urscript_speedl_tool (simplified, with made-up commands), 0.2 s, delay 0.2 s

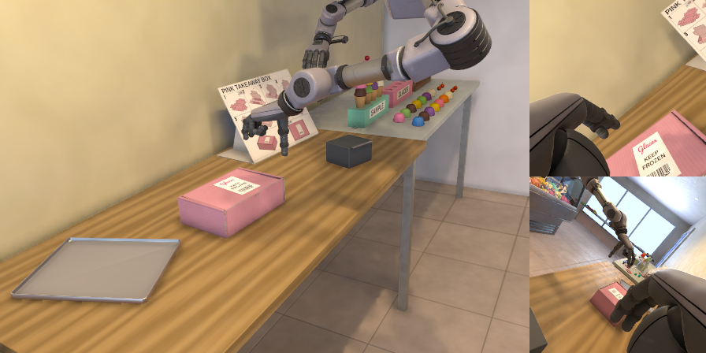R 181 324 1771, -11 94 -32, -32 -34 -89, 52, tips 15 13 125, 24 80 126, 5 80 125, -14 81 122, -35 81 109. L -20 383 1192, -20 97 16, 76 25 -60, 96, tips 15 12 123, 26 -106 124, 5 -106 125, -11 -40 66, -27 -38 60. Base. Camera 1387, -2 37 93, 100 6 0

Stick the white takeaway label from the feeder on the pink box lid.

halt
